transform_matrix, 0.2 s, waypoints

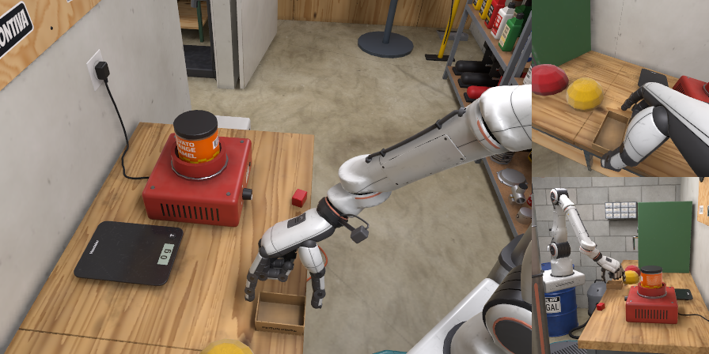R 267 -339 946, 27 26 -93, 71 -70 0, 78, tips 21 -1 177, 21 135 179, 9 62 104, -14 57 93, -30 55 84. Camera 588 4 1705, -46 -58 -68, -78 62 1
matrix: 0.652 0.710 0.266 0.267 0.659 -0.704 0.265 -0.339 0.375 0.003 -0.927 0.946; gripper: 0.078; thumb: 0.021 -0.001 0.177; index: 0.021 0.135 0.179; middle: 0.009 0.062 0.104; ring: -0.014 0.057 0.093; little: -0.030 0.055 0.084

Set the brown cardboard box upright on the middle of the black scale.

matrix: 0.653 0.709 0.265 0.272 0.661 -0.705 0.258 -0.335 0.370 0.007 -0.929 0.918; thumb: 0.021 -0.002 0.176; index: 0.021 0.135 0.178; middle: 0.008 0.062 0.106; ring: -0.014 0.056 0.094; little: -0.030 0.055 0.085
